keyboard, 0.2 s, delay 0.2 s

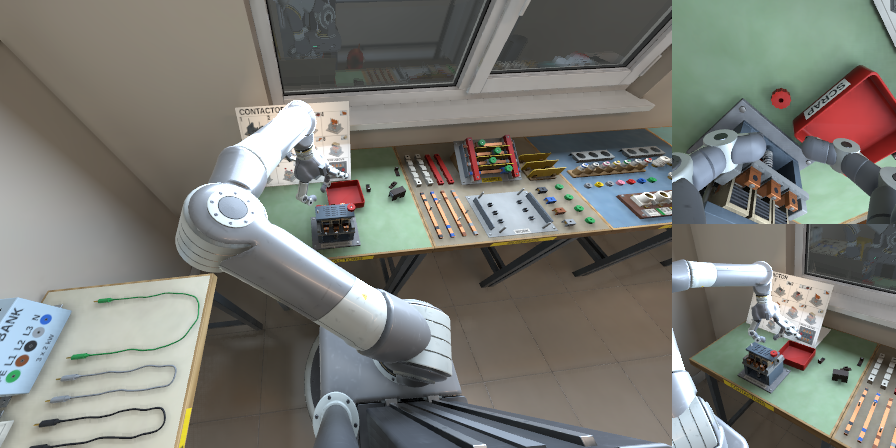R -62 613 543, 16 99 -5, 62 -6 78, 31, tips 0 -28 158, 30 125 157, 0 26 160, -30 122 159. Base. Head -3 56. Camera 702, 0 83 56, 100 0 0

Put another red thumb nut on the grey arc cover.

> f15 q2 x1
